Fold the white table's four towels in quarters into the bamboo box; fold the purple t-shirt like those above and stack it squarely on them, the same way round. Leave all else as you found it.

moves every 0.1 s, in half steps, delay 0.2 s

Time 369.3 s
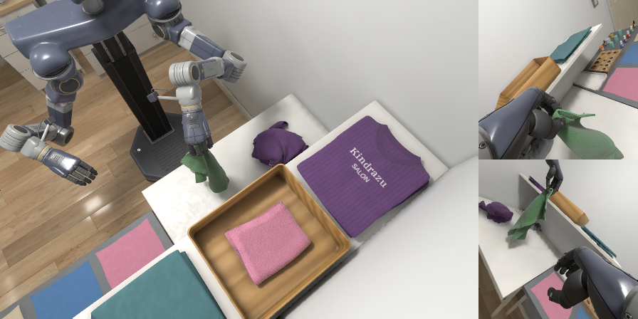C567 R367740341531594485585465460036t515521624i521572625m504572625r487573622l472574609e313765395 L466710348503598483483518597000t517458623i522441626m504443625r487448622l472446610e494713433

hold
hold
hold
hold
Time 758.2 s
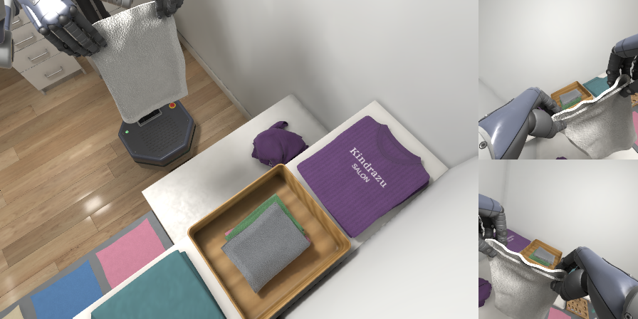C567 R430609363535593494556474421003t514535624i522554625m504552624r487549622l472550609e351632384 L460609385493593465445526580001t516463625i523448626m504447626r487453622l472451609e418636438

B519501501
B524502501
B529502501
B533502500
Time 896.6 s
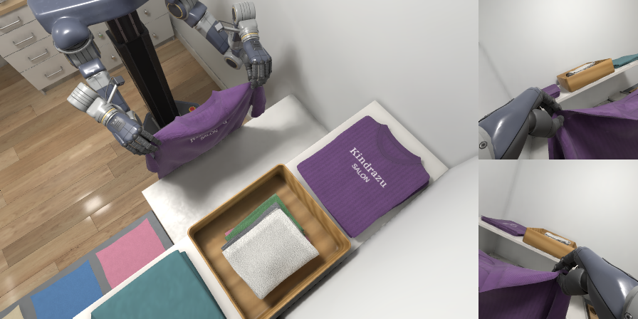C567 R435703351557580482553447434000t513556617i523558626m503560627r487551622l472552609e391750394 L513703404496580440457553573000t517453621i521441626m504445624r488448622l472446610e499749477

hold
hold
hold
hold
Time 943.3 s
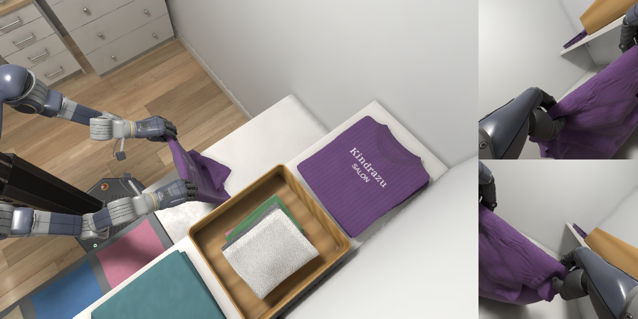C567 R455734323538590521581456538004t517542622i522562625m504560625r487557622l472557610e370761297 L437735372543590508413543475002t518457622i520439626m504440625r487444622l472444609e369762402

R484430498505508487500 L498428501503510486500e537466509
R484430498503508486500 L498430501503510486500
R484428500501508486500 L498430501501508486500
R484428500501508486500 L496430501501508486500
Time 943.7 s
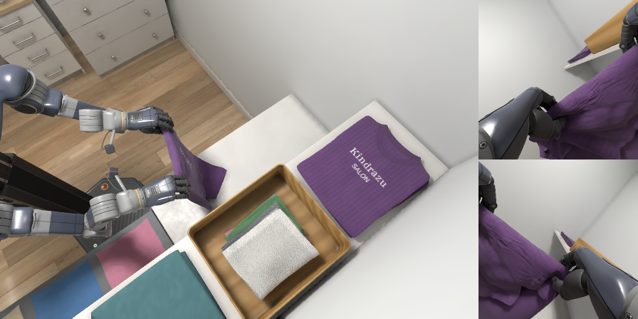C567 R453721322547585522579448532004t517543622i522562625m504560625r487557622l472557610e373758298 L438721372552585508417552482002t518457622i522439626m504440625r487444622l472444609e375756403

R484430500501508486500 L496430501501508486500
R484430500501508486500 L498430501501508486500
R482430500501508486500 L497430503501508486500
R482430500501508486500 L497430503501508486500
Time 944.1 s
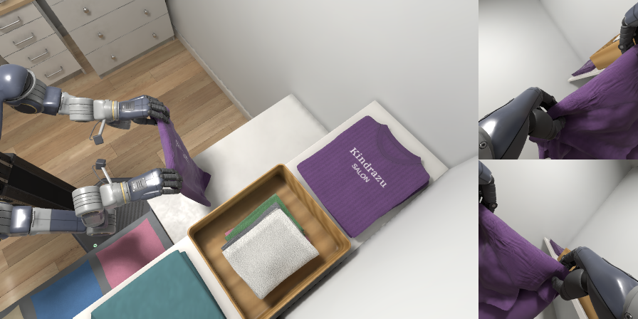C567 R450703322559579519574438526004t517543622i522562626m504560625r487557622l472557610e380751300 L438703373562579505422562489002t518457622i522439626m504440625r487444622l472444609e384747403

R482430500503508486500 L496428501502508484500
R482430500503508486500 L496428501502508484500e523458508
R479430501501508486500 L496430501501508486500
R479430501501508486500 L497430503501508486500
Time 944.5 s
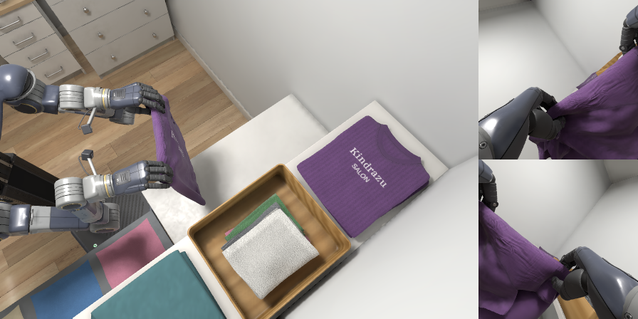C567 R447687322568572517569430520004t517543622i522562626m504560625r487557622l472557610e385743302 L438687373570571502429570495002t518457622i522439626m504440625r487444622l472444609e389738403

R481430502502508484500 L497432503501508486500
R481430502501508486500 L495432503501508486500
R479430501501508486500 L496430501501508486500
R477430501501508486500 L495430503501508486500
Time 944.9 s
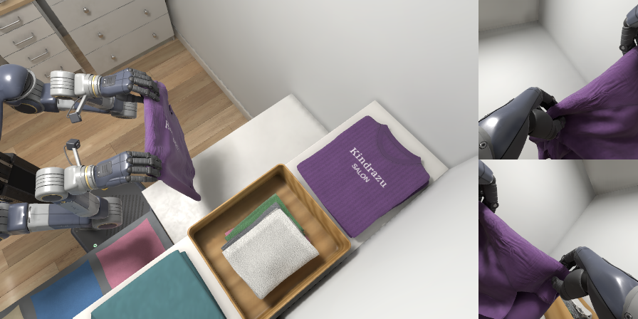C567 R444673322575565514563424515004t517543622i522562626m504560625r487557622l472557610e389736304 L438674373576565499435576499002t518457622i522439626m504440625r487444622l472444609e392731404

R479432501501508486500 L495432503502508484500
R481438502503508486500 L496438501501508486500
R483448502503506488500 L496446501503506488500
R485462501500504492500 L496462501502504492500
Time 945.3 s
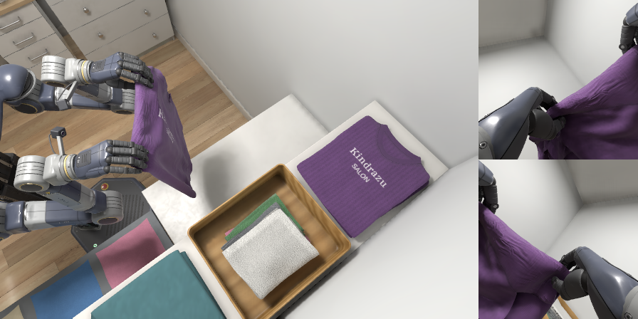C567 R440656322583556509555417510004t517543621i522562626m504560625r487557622l472557610e394724307 L438656374583555495445583505002t518457622i522439626m504440625r487444622l472444609e396720404

R490476500501502494500 L496478501499502496500
R494490499501502496500 L496490499499502498500
hold
R498498500500500500500 L498498500
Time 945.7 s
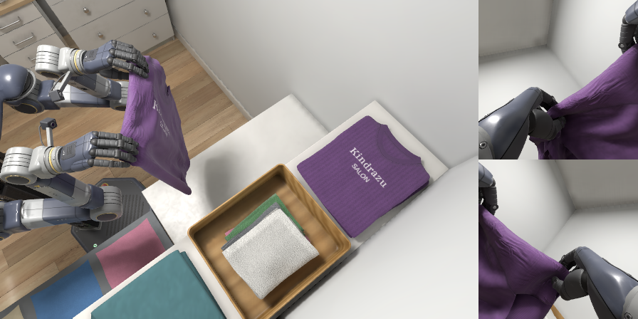C567 R438649322586551508551414508004t517543621i522562626m504560625r487557622l472557610e395720308 L438649374585552493449586507002t518457622i522439626m504440625r487445622l472444609e397717404

hold
hold
hold
hold
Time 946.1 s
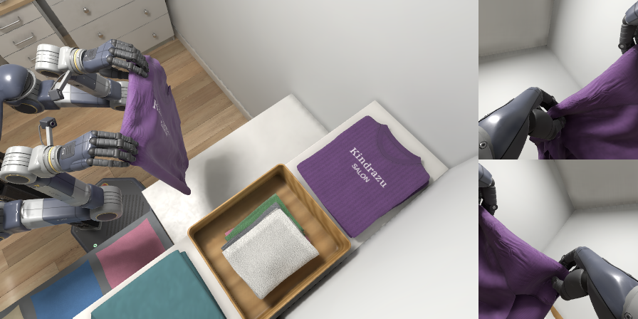C567 R438649322586551507551414508004t517543621i522562626m504560625r487557622l472557610e395720308 L438649374585551492449586507002t518457622i522439626m504440625r487445622l472444609e397717404

hold
hold
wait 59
R496496499 L496496499
R496486499e499490506 L496484499e500486508
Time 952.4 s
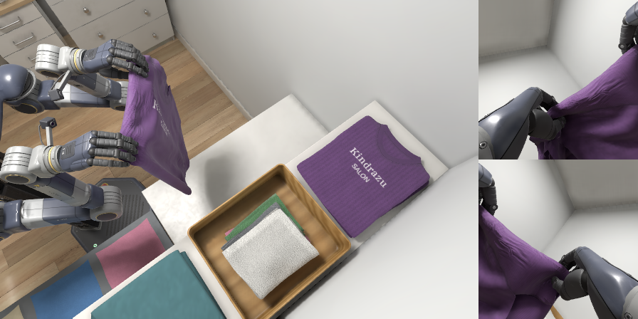C567 R438649322586551507551414508004t517543621i522562626m504560625r487557622l472557610e395720308 L438649374585551492449586507002t518457622i522439626m504440625r487445622l472444609e397717404

R496470499e499474506 L496470499e500470508
R496456499e500460502 L496456501e500460500
R496450499e502452500 L496450499e500454498
R496456499e500460500 L496458499e500460500
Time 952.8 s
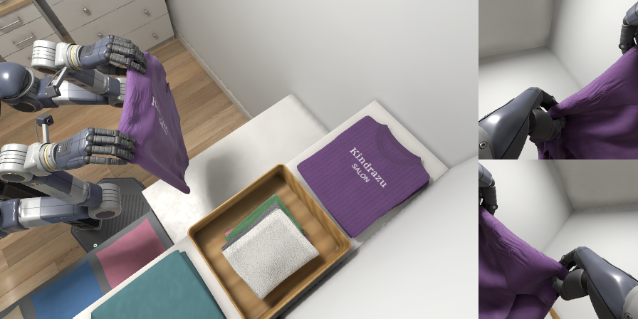C567 R438644322586551507551414508004t517543621i522562626m504560625r487557622l472557610e395716309 L438645374585551492449586507002t518457622i522439626m504440625r487445622l472444609e397713405

R496464499e498466500 L498464500e500468500
R498464500e498468500 L498464500e500468500
R498464500e499468498 L496464499e500466500
R496464499e499468498 L496464499e500468502
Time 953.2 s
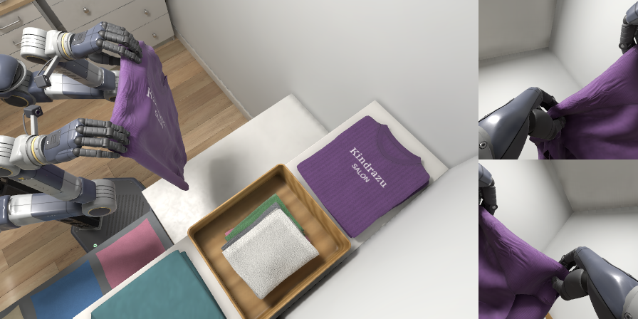C567 R438635322586551507551414508004t517543621i522562626m504560625r487557622l472557610e395707309 L438635374585551492449586507002t518457622i522439626m504440625r487445622l472444609e397703405

R494464499e498468500 L496462499e500468500
R496462499e500466500 L496462499e498468501
R496468499e499472498 L496468499e498472501
R496484499e497488497 L496484499e498486501
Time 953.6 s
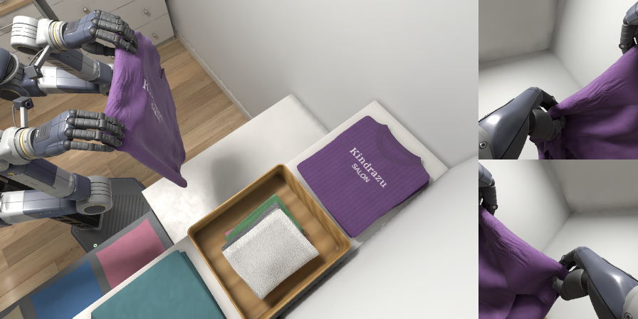C567 R438627322586551507551414508004t517543621i522562626m504560625r487557622l472557610e395699309 L438627374585551492449586507002t518457622i522439626m504440625r487445622l472444609e397695405

hold
hold
hold
hold
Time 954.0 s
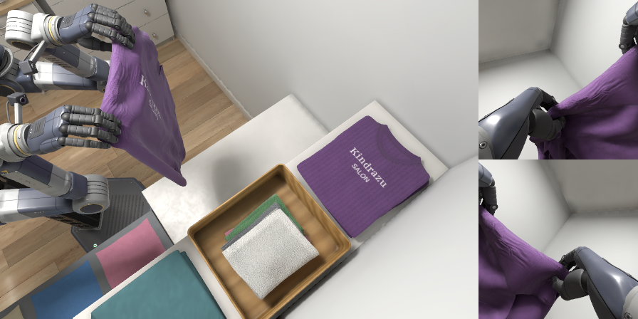C567 R438624322586551507551414508004t517543621i522562626m504560625r487557622l472557610e395695308 L438624374585551492449586507002t518457622i522439626m504440625r487445622l472444609e397692405

R496496499 L496496499
hold
hold
hold
R497492503 L497492503
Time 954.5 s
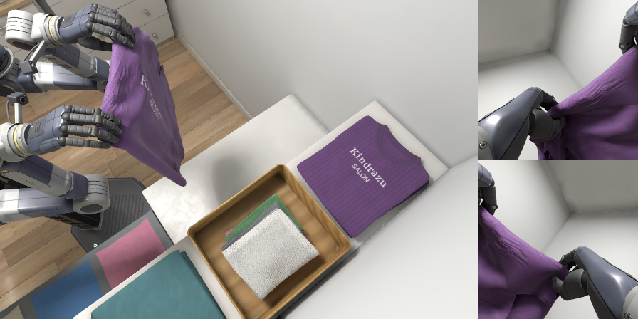C567 R438624322586551507550414508004t517543621i522562626m504560625r487557622l472557610e395695309 L438624374585551492449586507002t518457622i522439626m504440625r487445622l472444609e397692405

R498484508 L498484508
R496472516 L498472516500500498500
R496460524500500498500 L496460524
R499450531 L496450532500500498500
R500444533501500496500 L498444534500500498500
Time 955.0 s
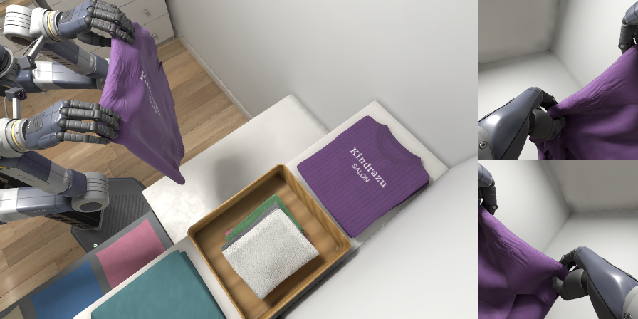C567 R438620324586551507551414507004t517543621i522562626m504560625r487557622l472557610e395689311 L438620377586551492450586507002t518457622i522439626m504440625r487445622l472444609e397687406

R498442534 L499442537501500496500
R498444533 L500440535
R500444533499502498500 L500440535
R500442533499502496500 L498442534499500496500
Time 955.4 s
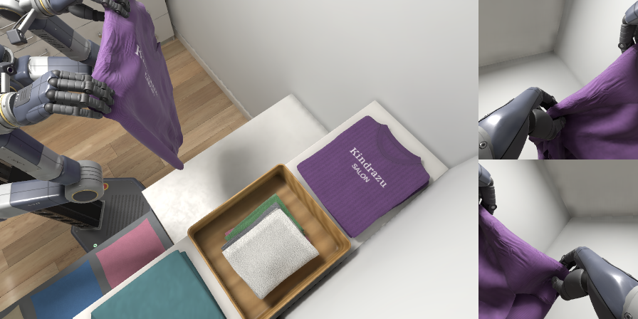C567 R438609331586550507549413507004t517543621i522562626m504560625r487557622l472557610e395681314 L439609384586550492451587507002t518457622i522439626m504440625r487445622l472444609e397679408

R498442533501500496500 L498442533
R498444533 L498442533
R497448528501500496500 L499448531501500496500
R498456524 L498456524
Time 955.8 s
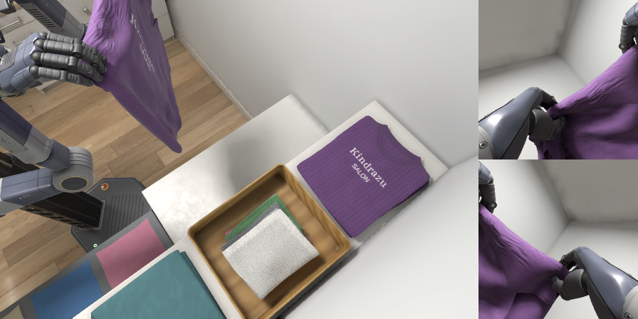C567 R439595340587549506548413507004t517543621i522562626m504560625r487557622l472557610e392666319 L439595393587549492452587507002t518457622i522439626m504440625r487445622l472444609e396666412

R498470516 L498468516
R498482508 L496480509
R498490501 L498490501
hold
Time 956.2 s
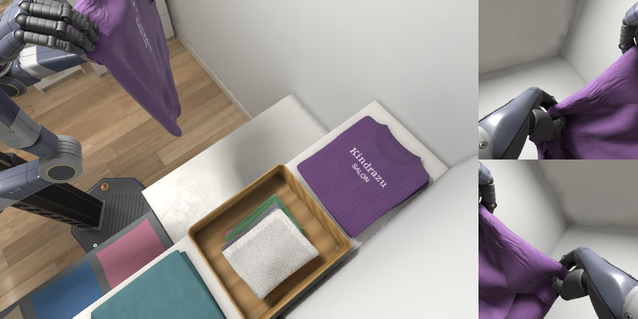C567 R439587345588548506547412507004t517543621i522562626m504560625r487557622l472557610e390660321 L439587398588548492453588508002t518457622i522439626m504440625r487445622l472444609e394660414

hold
hold
hold
hold
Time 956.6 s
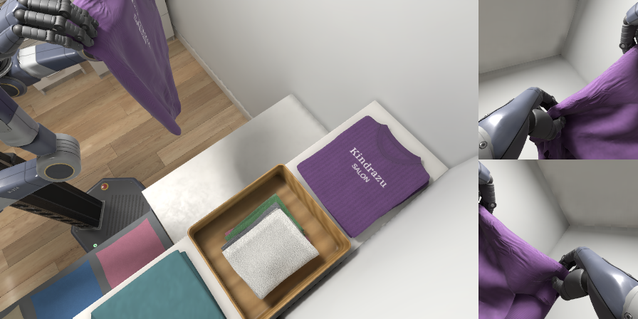C567 R439586346588547507547412507004t517543621i522562626m504560625r487557622l472557610e390659322 L440586398588547492453588508002t518457622i522439626m504440625r487445622l472444609e394660414

R495498495 L495498495
L493498494
R495498495
hold
R495498497
